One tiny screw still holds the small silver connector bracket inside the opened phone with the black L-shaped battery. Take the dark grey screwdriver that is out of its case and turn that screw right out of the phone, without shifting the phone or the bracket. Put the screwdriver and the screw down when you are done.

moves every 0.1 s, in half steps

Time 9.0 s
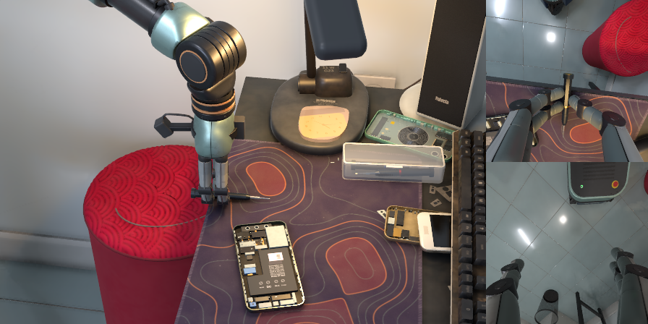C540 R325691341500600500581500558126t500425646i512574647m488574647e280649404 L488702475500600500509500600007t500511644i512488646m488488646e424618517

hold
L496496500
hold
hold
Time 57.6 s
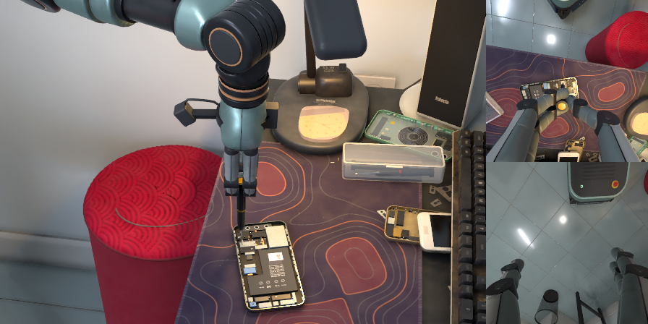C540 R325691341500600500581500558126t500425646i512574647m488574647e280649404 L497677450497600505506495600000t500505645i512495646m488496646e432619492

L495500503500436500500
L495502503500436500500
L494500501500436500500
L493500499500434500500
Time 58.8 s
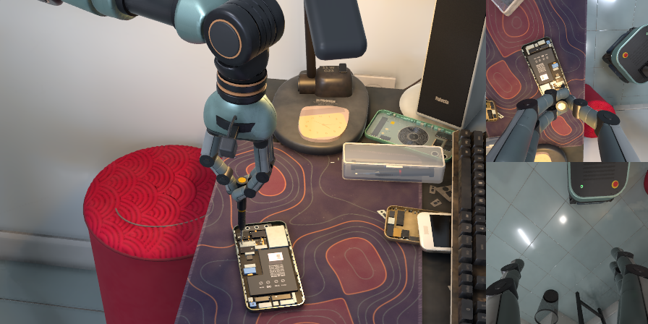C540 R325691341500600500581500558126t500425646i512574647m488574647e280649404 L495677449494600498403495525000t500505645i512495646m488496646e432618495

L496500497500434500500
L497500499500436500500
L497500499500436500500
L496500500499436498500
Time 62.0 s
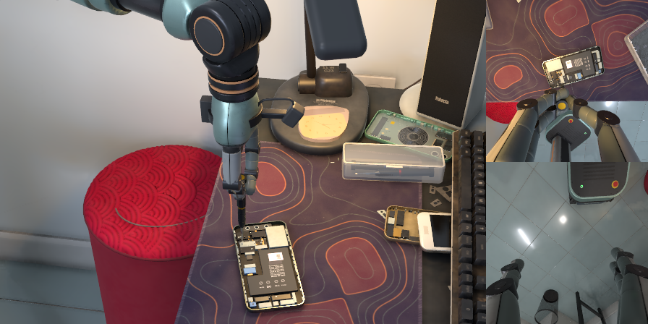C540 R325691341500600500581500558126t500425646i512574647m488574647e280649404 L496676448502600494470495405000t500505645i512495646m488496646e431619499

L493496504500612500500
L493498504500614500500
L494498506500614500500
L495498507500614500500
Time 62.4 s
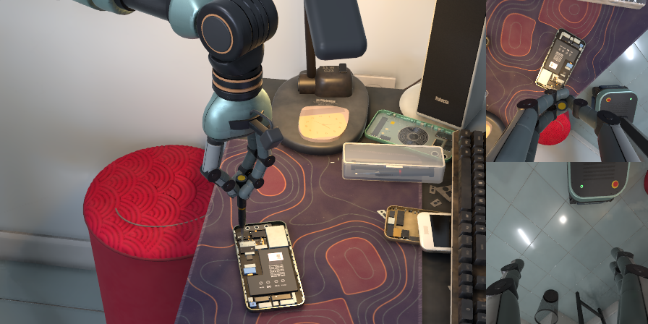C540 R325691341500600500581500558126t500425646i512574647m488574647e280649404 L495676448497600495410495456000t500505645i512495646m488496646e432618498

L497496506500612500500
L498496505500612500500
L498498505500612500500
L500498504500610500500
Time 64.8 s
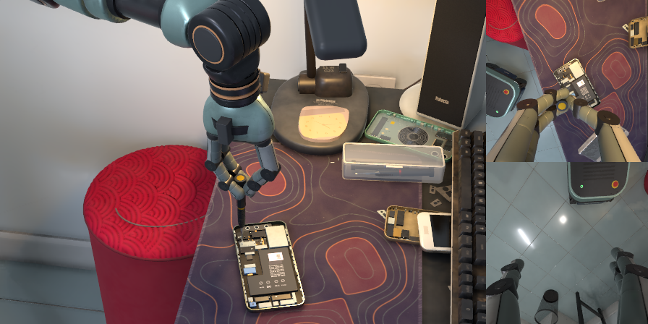C540 R325691341500600500581500558126t500425646i512574647m488574647e280649404 L498676448506600501589495456000t500506645i512495646m488496646e431620496

hold
L498500501
hold
L497502499
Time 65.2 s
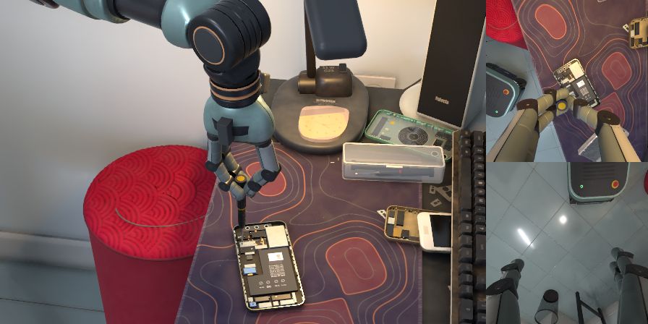C540 R325691341500600500581500558126t500425646i512574647m488574647e280649404 L498676448506600501590495456000t500506645i512495646m488496646e431620496

L496502500
L496504500
hold
Lt500495498i500504498
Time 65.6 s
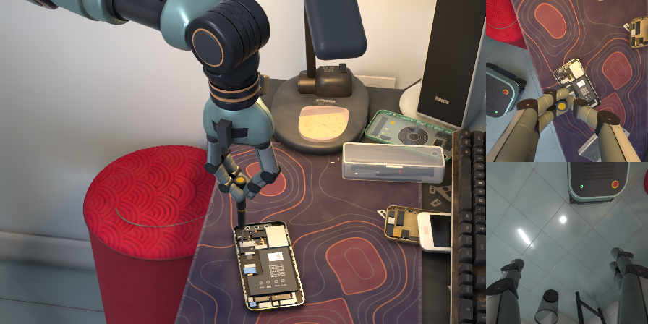C540 R325691341500600500581500558126t500425646i512574647m488574647e280649404 L498677448506600501590495456000t500506645i512495646m488496645e431620495

L498502501t500494498m500503499
Lt500494497i500505498m500504499
hold
L497502502500488500500t500494497
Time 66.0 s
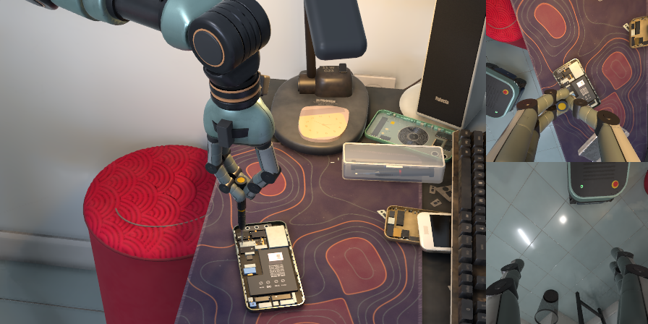C540 R325691341500600500581500558126t500425646i512574647m488574647e280649404 L498677448506600501590495456000t500505645i512495646m488496646e431620495

L497502504500464500500
L498500505500444500500
L498500505500436500500
L497502504500436500500
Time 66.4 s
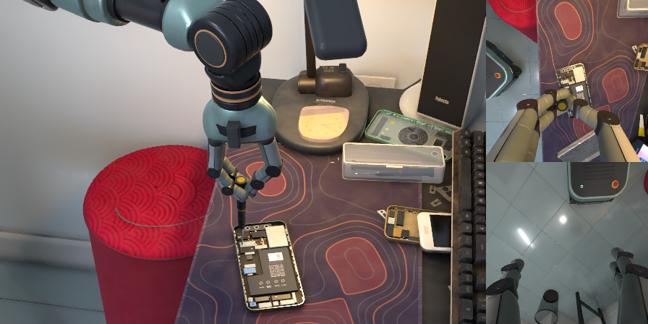C540 R325691341500600500581500558126t500425646i512574647m488574647e280649404 L498677449506600503598495482000t500505645i512495646m488496646e431620494

L496502505500436500500
L496500505500436500500
L497500506500434500500
L498500505500434500500
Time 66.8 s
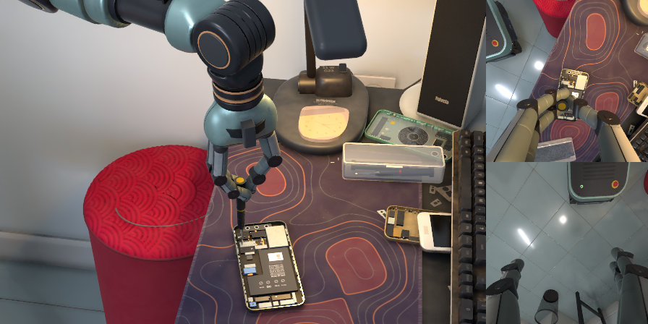C540 R325691341500600500581500558126t500425646i512574647m488574647e280649404 L498677449504600505594495533000t500505645i512495646m488496646e431620493

L497500506500434500500
L496502505500436500500
L494500506500436500500
L493500504500436500500
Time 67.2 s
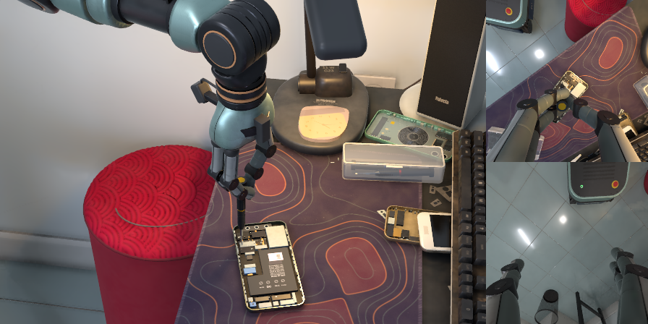C540 R325691341500600500581500558126t500425646i512574647m488574647e280649404 L498677450501600506573495568000t500505645i512495646m488496646e432620492

L496500505500434500500
L495500503500436500500
L495500503500436500500
L495500503500434500500
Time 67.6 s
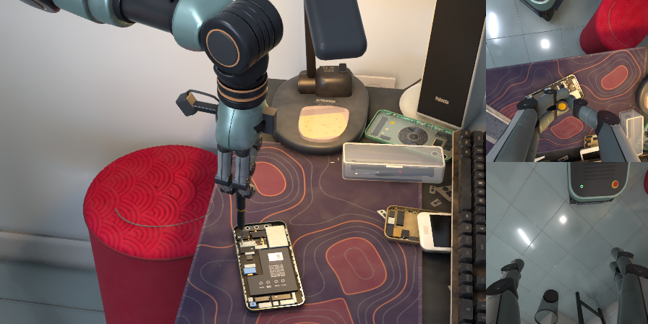C540 R325691341500600500581500558126t500425646i512574647m488574647e280649404 L497677450498600506529495595000t500505645i512495646m488496646e432619492

L495500503500436500500
L494500501500434500500
L492500502500436500500
L492500502500436500500
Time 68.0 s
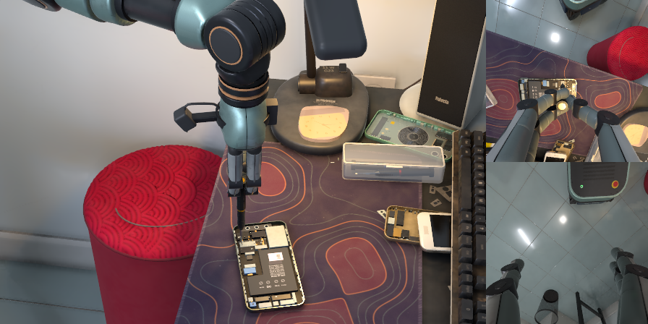C540 R325691341500600500581500558126t500425646i512574647m488574647e280649404 L496677451496600504484495599000t500505645i512495646m488496646e432619492

L494502501500436500500
L496500500500434500500
L495500498500436500500
L495500498500436500500
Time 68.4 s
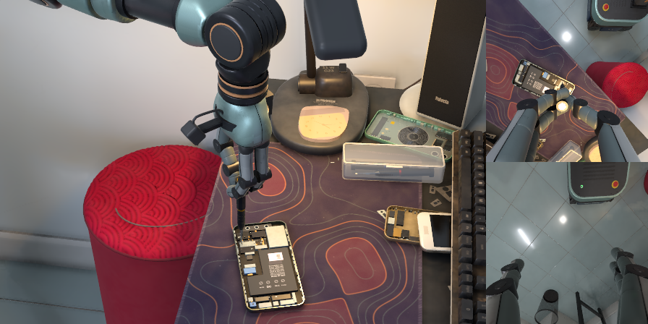C540 R325691341500600500581500558126t500425646i512574647m488574647e280649404 L496677450495600502441495581000t500505645i512495646m488496646e432619493

L495500498500436500500
L495500498500436500500
L495500498500436500500
L495502498500436500500
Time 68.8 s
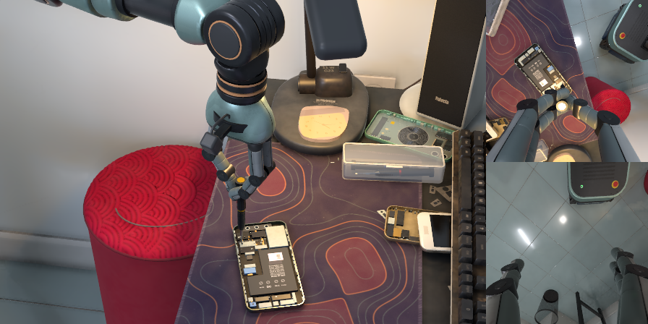C540 R325691341500600500581500558126t500425646i512574647m488574647e280649404 L495677450494600499412495547000t500505645i512495646m488496646e432618494

L496502497500434500500
L497500499498434501500
L497500499498434501500
L497500499500436500500
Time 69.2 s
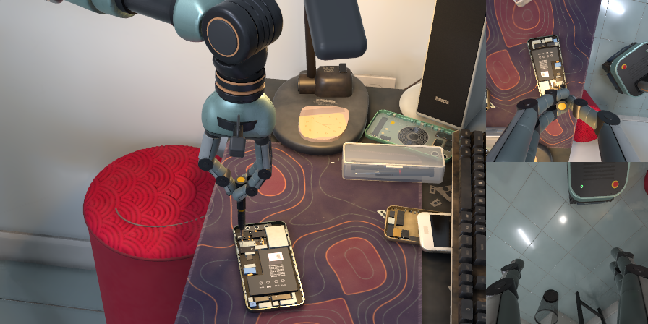C540 R325691341500600500581500558126t500425646i512574647m488574647e280649404 L495677449495600496400495502000t500505645i512495646m488496646e432618496

L496500497500434500500
L496500497500434500500
L498500497500436500500
L499500498500436500500
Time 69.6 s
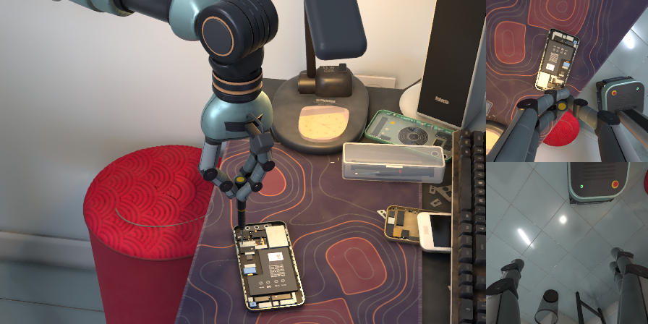C540 R325691341500600500581500558126t500425646i512574647m488574647e280649404 L495677448497600495410495457000t500505645i512495646m488496646e432618498

L499502498500436500500
L499500498500434500500
L499500498500434500500
L500500500500436500500
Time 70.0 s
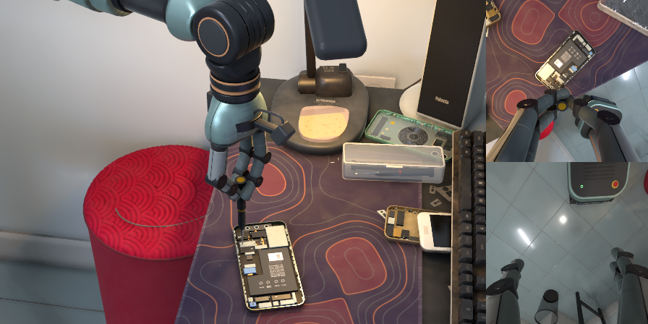C540 R325691341500600500581500558126t500425646i512574647m488574647e280649404 L496677448500600494439495421000t500505645i512495646m488496646e431619498

L502500499500436500500
L502500499500434500500
L500500500499434498500
L498502501499436498500
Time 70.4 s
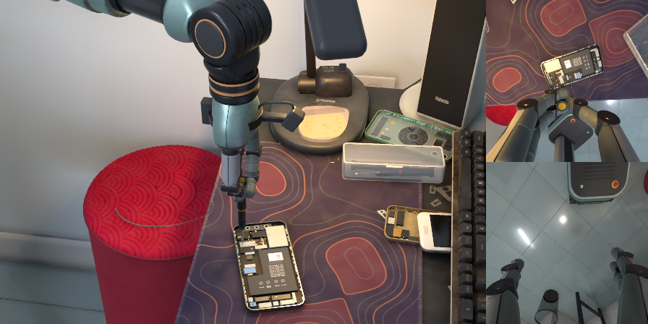C540 R325691341500600500581500558126t500425646i512574647m488574647e280649404 L496677447503600494481495402000t500505645i512495646m488496646e431619499

L501500502500436500500
L501500502500436500500
L500500500500434500500
L500502500500436500500
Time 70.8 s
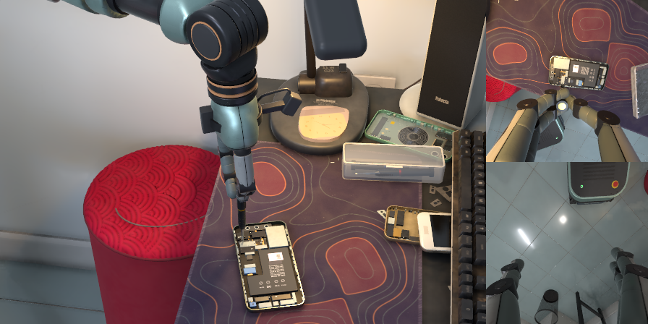C540 R325691341500600500581500558126t500425646i512574647m488574647e280649404 L497677447505600496521495402000t500505645i512495646m488496646e431619498

L501500502500436500500
L499500503500450500500
L499500503500470500500
hold
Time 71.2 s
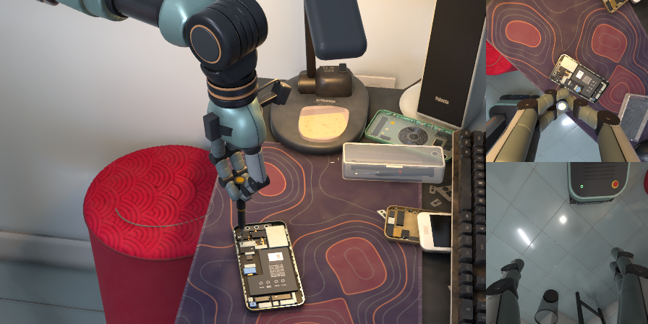C540 R325691341500600500581500558126t500425646i512574647m488574647e280649404 L498677447506600498559495419000t500505645i512495646m488496646e431620497

hold
L498496501
L498490501500510500500
L496490500500548500500t500495498i500504499m500503499
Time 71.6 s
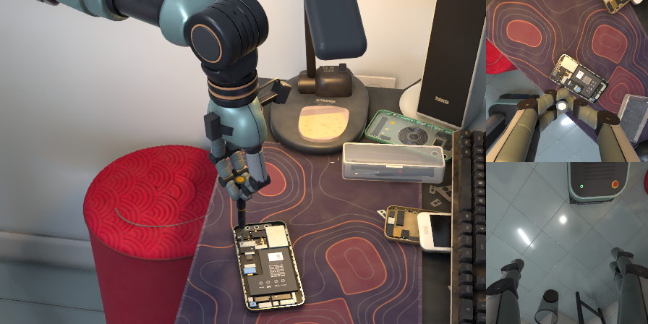C540 R325691341500600500581500558126t500425646i512574647m488574647e280649404 L498676447506600498557495418000t500505645i512495646m488496646e431620497

L493494499500590500500t500496498i500503499m500502499
L491496500500614500500
L491496500500616500500t500495497i500504498
L492496502500614500500t500494497i500505498m500503498
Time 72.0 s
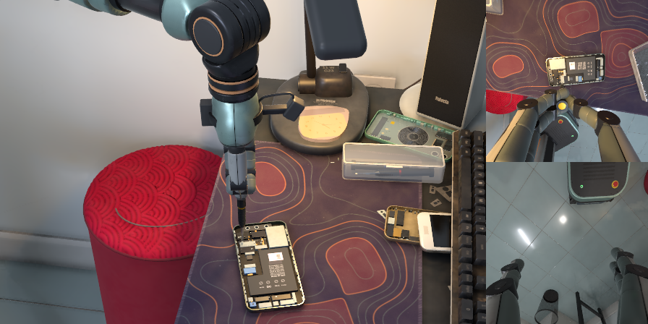C540 R325691341500600500581500558126t500425646i512574647m488574647e280649404 L496676447503600495488495401000t500506645i512495646m488496646e431619499

L492496502500614500500t500493497m500504498
L493496504500614500500
L493498504500614500500
L494498506500614500500
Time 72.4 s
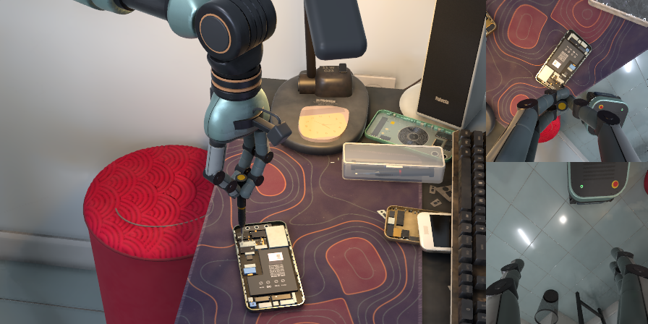C540 R325691341500600500581500558126t500425646i512574647m488574647e280649404 L495676448498600494419495441000t500505645i512495646m488496646e432618498

L495498507500612500500
L497496506500614500500
L497496506500614500500
L498498505500612500500
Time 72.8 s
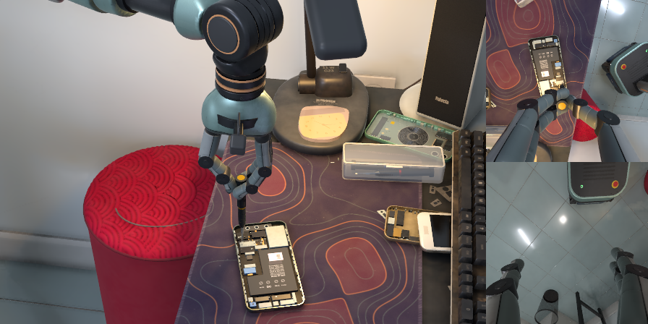C540 R325691341500600500581500558126t500425646i512574647m488574647e280649404 L495676449494600497402495517000t500505645i512495646m488496646e432618496

L501498506500616500500
L501496506500618500500
L503496505500618500500
L504496503500618500500
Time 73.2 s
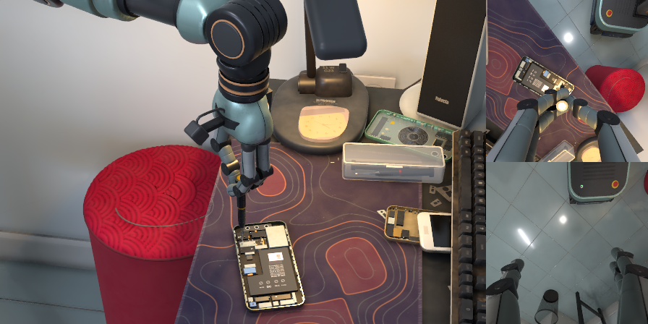C540 R325691341500600500581500558126t500425646i512574647m488574647e280649404 L496676450494600503447495585000t500505645i512495646m488496646e433618493

L504496503500618500500
L503498501500618500500
L503498498500622500500
L502496499499622498500
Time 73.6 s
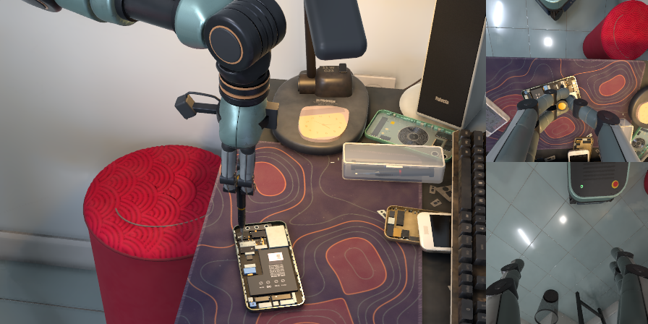C540 R325691341500600500581500558126t500425646i512574647m488574647e280649404 L497676450498600506530495595000t500505645i512495646m488496646e432619491

L501496497499620498500
L501496497500624500500
L502496495500624500500
L499498494502624499500
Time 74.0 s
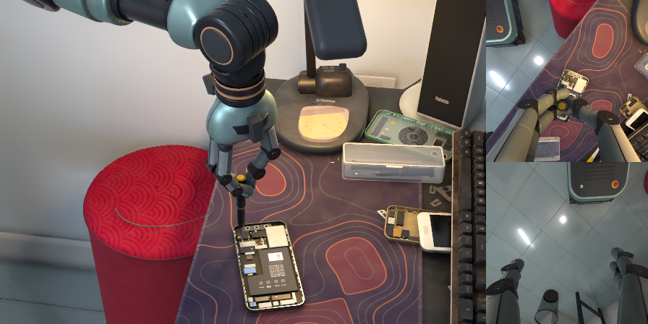C540 R325691341500600500581500558126t500425646i512574647m488574647e280649404 L498676450503600505588495547000t500505645i512495646m488496646e432619493

L496498493502622499500
L496496493500620500500
L496496497500588500500
L497498499500540500500
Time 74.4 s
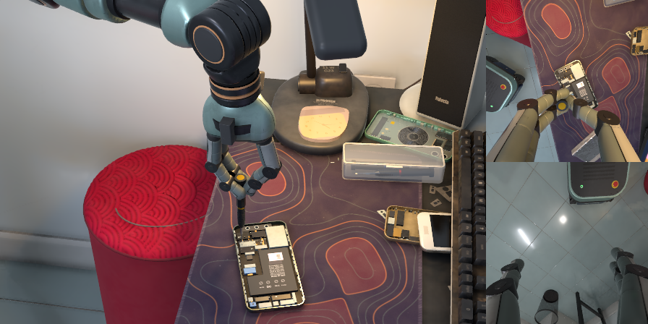C540 R325691341500600500581500558126t500425646i512574647m488574647e280649404 L498676448506600502591495460000t500505645i512495646m488496646e431620496

Lt500496498i500503498m500502499
L497496499i500503499
hold
hold
